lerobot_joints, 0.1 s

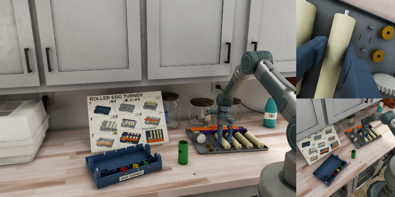R joints 23 56 82 9 56 -4, 583 -198 29, -16 22 -96, 44 89 12, 34. Torso joints 416. Base. Camera -284 816 648, 83 -50 -26, -52 -85 -2
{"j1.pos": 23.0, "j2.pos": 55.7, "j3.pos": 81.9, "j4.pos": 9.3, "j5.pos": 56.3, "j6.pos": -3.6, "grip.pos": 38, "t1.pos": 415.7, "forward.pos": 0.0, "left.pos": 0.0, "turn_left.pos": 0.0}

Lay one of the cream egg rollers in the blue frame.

{"j1.pos": 22.6, "j2.pos": 53.0, "j3.pos": 82.9, "j4.pos": 9.5, "j5.pos": 57.6, "j6.pos": -4.7, "grip.pos": 0, "t1.pos": 415.8, "forward.pos": 0.1, "left.pos": -0.1, "turn_left.pos": 0.0}
